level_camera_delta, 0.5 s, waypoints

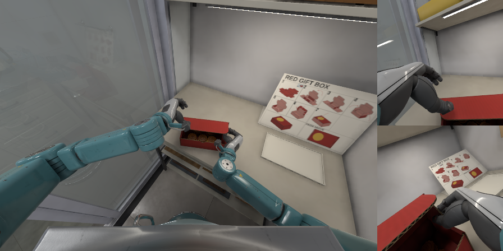R 187 495 374, -20 34 92, 97 -6 23, 0, tips 16 39 124, 22 54 126, 4 53 125. L -10 362 358, 52 76 40, 21 34 -92, 59, tips 15 -10 124, 21 -84 125, 4 -84 125. Base. Head 0 50. Camera 1403, 0 77 64, 100 0 0

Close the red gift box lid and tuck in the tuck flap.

R498504500499498500500t498513495i498485494m500499500 L553496505493547552501t500500500i500499500m500500500 B500500500
